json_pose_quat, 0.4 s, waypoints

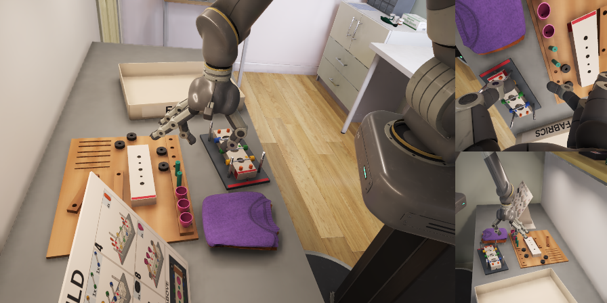R 491 -19 123, 0 1 -100, 100 7 0, 61, tips 0 -43 168, 30 124 158, 0 41 170, -30 124 157. Camera 367 574 588, 10 -77 -62, -96 -23 14
{"arm": {"position": [0.491, -0.019, 0.123], "rotation": [0.004, -0.681, -0.732, -0.005], "gripper": 0.061, "thumb": [0.000, -0.043, 0.168], "index": [0.030, 0.124, 0.158], "middle": [0.000, 0.041, 0.170], "ring": [-0.030, 0.124, 0.157]}}

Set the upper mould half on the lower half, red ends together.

{"arm": {"position": [0.623, 0.033, 0.105], "rotation": [-0.007, -0.530, -0.848, -0.014], "gripper": 0.060, "thumb": [0.000, -0.043, 0.167], "index": [0.030, 0.125, 0.157]}}
